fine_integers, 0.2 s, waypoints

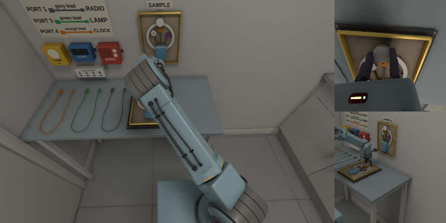R 696 228 49, 32 7 -95, 25 -97 2, 37. Camera 15 181 670, 62 -3 -78, -5 -100 0
69550,22835,4919,-30473,-3967,-5075,3659

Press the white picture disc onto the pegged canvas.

69546,22737,4119,-30468,-3959,-5081,2714
